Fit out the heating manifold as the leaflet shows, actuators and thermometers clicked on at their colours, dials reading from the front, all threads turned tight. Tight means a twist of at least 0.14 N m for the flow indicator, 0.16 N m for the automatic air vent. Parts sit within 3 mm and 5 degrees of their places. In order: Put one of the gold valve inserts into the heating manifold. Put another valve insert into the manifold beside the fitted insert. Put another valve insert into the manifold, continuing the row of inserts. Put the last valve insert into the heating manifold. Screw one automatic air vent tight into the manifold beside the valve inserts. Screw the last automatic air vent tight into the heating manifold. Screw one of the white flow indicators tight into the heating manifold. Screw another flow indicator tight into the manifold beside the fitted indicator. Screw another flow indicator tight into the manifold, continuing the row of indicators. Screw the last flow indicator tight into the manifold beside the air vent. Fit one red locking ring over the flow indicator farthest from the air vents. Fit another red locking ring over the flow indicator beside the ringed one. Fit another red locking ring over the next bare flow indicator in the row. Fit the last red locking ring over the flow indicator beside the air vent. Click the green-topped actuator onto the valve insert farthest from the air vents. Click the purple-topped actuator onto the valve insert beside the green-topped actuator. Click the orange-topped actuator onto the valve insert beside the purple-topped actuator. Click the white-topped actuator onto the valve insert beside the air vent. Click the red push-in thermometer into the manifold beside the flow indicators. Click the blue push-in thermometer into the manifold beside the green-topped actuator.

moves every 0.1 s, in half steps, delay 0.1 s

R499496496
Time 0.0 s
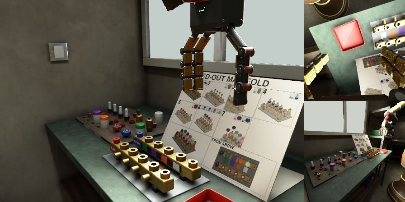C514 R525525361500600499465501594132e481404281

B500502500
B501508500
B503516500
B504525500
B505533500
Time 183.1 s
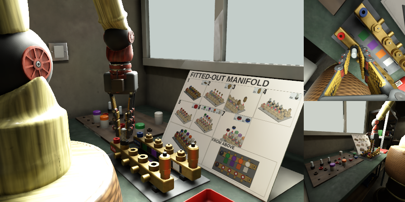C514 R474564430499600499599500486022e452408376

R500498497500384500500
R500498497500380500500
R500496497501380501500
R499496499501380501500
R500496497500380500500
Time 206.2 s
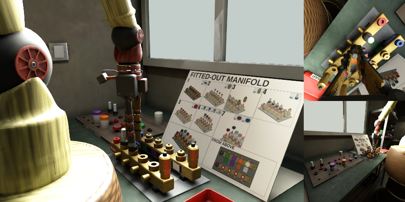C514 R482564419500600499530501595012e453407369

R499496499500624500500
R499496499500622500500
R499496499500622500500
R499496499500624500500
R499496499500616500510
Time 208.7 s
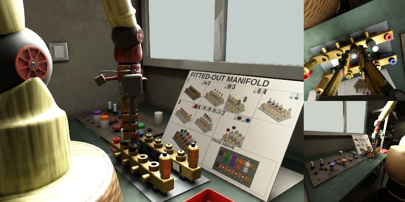C514 R482564419500600499473501596022e453407370

R499496496500378500500
R500498497500378500500
R499498499500376500500
R499498499500376500500
R497496497500378500500
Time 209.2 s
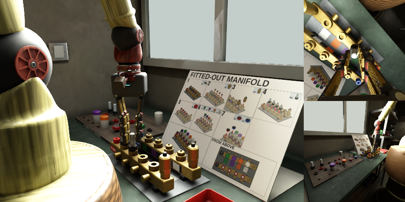C514 R482564419500600499400500506022e453407370

R499496496500378500500
R500496497500378500500
R500498497500376500500
R499498499500376500500
R497498497500378500500
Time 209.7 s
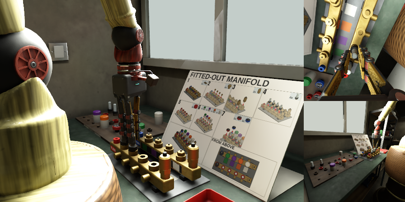C514 R482564419500600499451499413022e453407370

R497496497500378500500
R500496497500376500500
R500496497500376500500
R500498497501386501485
R497498497501428501500
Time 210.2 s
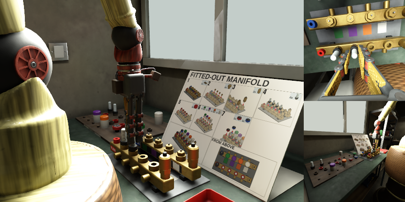C514 R482564419500600499557499418022e454407370

R497498497500472500500
hold
R500496497
hold
hold
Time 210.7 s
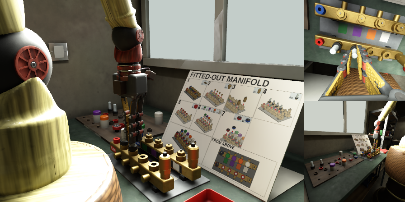C514 R482564419499600499573500432013e454407370

hold
hold
hold
hold
hold
